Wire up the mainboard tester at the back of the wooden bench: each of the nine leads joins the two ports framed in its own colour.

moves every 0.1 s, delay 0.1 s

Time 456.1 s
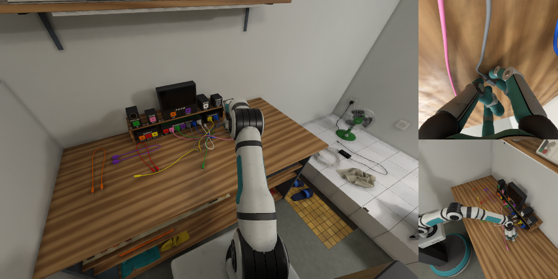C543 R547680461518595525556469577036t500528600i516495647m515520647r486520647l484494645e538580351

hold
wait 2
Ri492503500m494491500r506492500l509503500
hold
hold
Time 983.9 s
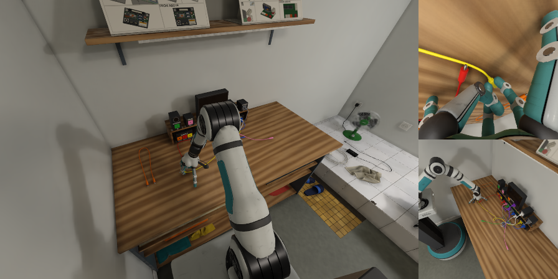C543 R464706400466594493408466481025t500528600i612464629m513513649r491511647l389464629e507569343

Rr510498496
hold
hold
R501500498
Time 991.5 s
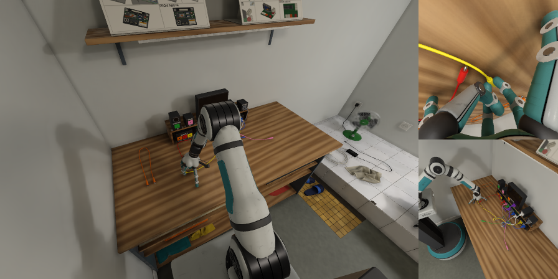C543 R465706399467594491410466475023t500528600i612464629m512512649r490510647l389464629e507569342

R500496499
R500496499m492497497
R501497500
hold
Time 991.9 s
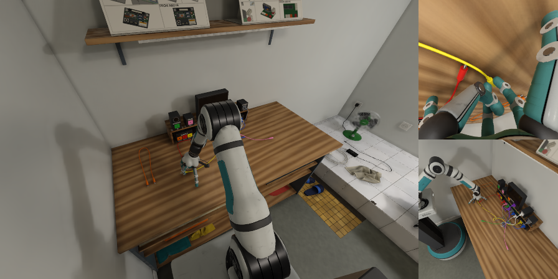C543 R465705399467594491410466475023t500528600i612464629m512512649r490510647l389464629e507568342

hold
hold
R501498499
R501496499
R501494499
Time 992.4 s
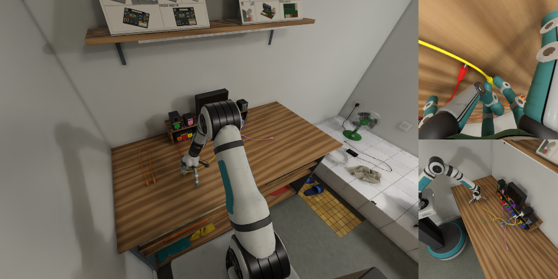C543 R465704399467594491410466475023t500528600i612464629m513511649r491510647l389464629e507568342

R501493499
R501491499
R500490499
R500490499
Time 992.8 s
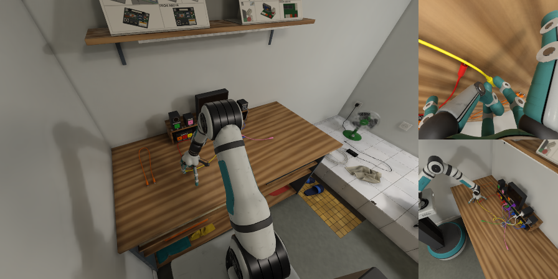C543 R465702399467594491410466475023t500528600i612464629m513511649r491510647l389464629e508566341

R501492499
R501495500
hold
hold
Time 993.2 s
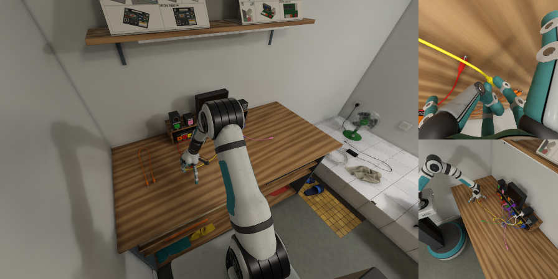C543 R465699399467594491410466475023t500528600i612464629m513511649r491510647l389464629e508565339

R501499499
Ri499500500l501500500
Ri491503507l509503507
Ri490503507m492497497l510503507
Ri490503507l510503507
Ri490503507l510503507
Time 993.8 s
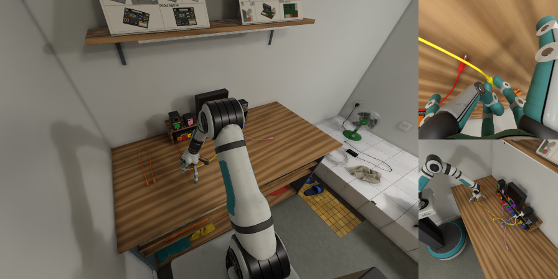C543 R465699399467594491410466475023t500528600i607465633m513511648r491510647l393465633e508564339

Ri490503506l510504506
Ri489503506m492498497l510504506
Ri489504505l511504505
Ri489504505l511503505
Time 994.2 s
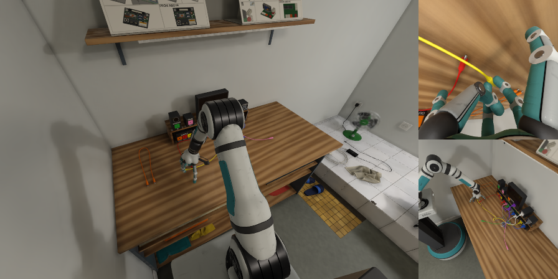C543 R465699399467594491410466475022t500528600i595469641m513510648r491510646l405469641e508564339

Ri489504504l511503504
Ri489504504l511503504
Ri489504503l511504503
hold
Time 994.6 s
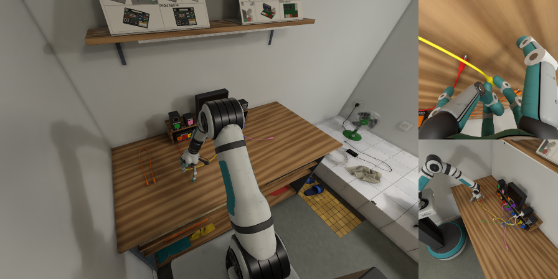C543 R465699399467594491410466475022t500528600i581474647m513510648r491510646l419474647e508564339

Ri498500499l501501499
Ri489503502l511504502
Ri489503502l511503502
Ri495502503m492497497l506502503
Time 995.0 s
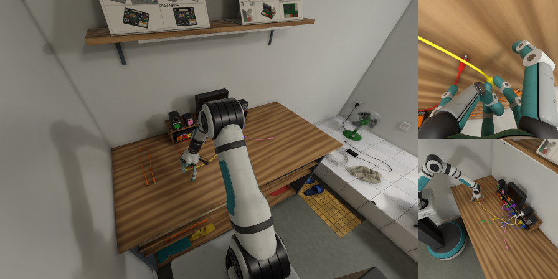C543 R465699399467594491410466475022t500528600i573476648m513510648r491510646l427476648e508564339

Ri495502502l505501502
Ri494502502l506502502
Ri492503502m492498497l508503502
Ri492502501l508503501
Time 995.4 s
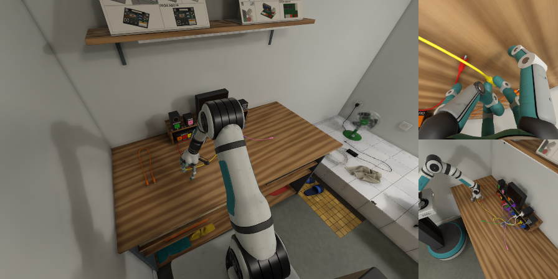C543 R465699399467594491410466475022t500528600i564479651m513510648r492509646l436479651e508564339

Ri492503501l508503501
hold
hold
hold
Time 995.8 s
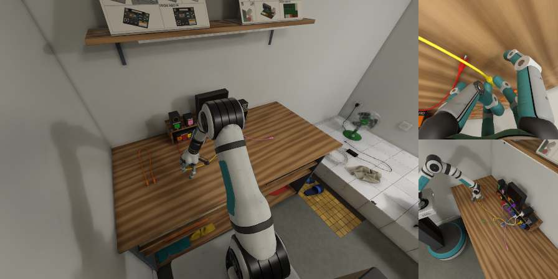C543 R465699399467594491410466475022t500528600i555482653m513510648r492509646l445482653e508564339

Ri491502499l508502499
Ri490503500l511503500
Ri493502501m492497497l507502501
Ri495502501l505502501
